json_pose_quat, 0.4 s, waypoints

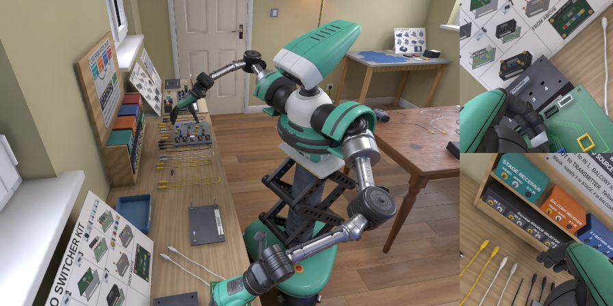R 416 -432 200, 1 0 -100, 92 -39 1, 96, tips 15 -12 123, 21 106 124, 4 106 125, -13 107 122, -28 104 102. L 658 395 82, 1 0 -100, -90 43 0, 9, tips 15 -36 124, 24 -59 125, 6 -60 125, -10 -42 56, -22 -42 51. Base. Camera 855 728 805, -43 -72 -54, -86 51 1
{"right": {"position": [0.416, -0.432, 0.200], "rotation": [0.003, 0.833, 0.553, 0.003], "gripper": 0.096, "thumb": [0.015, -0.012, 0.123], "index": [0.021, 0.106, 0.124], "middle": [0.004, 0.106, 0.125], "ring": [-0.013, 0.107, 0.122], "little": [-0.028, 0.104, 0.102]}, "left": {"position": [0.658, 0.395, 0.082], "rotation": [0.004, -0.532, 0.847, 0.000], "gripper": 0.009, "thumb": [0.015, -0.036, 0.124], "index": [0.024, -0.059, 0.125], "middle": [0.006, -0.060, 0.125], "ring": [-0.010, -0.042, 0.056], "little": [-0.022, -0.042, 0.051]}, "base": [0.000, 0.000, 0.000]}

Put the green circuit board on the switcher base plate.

{"right": {"position": [0.416, -0.433, 0.200], "rotation": [0.004, 0.833, 0.554, 0.004]}, "left": {"position": [0.619, 0.262, 0.094], "rotation": [0.006, -0.546, 0.838, 0.000], "gripper": 0.000, "thumb": [0.017, -0.051, 0.119], "index": [0.022, -0.052, 0.122], "middle": [0.006, -0.054, 0.122], "ring": [-0.011, -0.042, 0.057], "little": [-0.021, -0.042, 0.051]}}
